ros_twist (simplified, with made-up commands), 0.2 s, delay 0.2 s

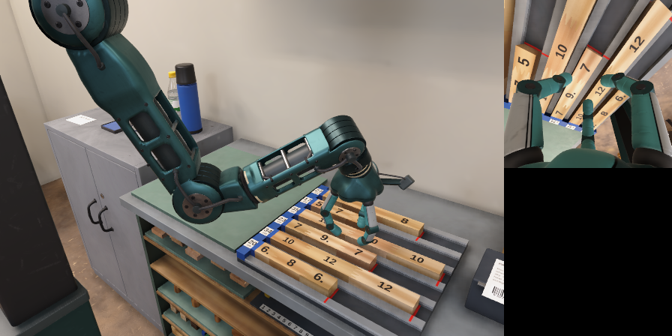R 407 -285 98, 1 -2 -100, -100 -1 -1, 49, tips 0 -37 153, 27 15 151, -27 16 151. Base. Camera -181 -561 579, 64 61 -46, 67 -74 -5

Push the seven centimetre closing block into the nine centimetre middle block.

twist: {linear: {x: -0.068, y: 0.057, z: 0.111}, angular: {x: 0.00, y: 0.00, z: 0.00}}
gripper: {position: 0.055}
thumb: {thumb_x: 0.000, thumb_y: 0.000, thumb_z: 0.000}
index: {index_x: 0.005, index_y: 0.004, index_z: 0.005}
middle: {middle_x: 0.000, middle_y: 0.000, middle_z: 0.000}
cmd_vel: {linear: {x: 0.000, y: 0.000}, angular: {z: 0.00}}
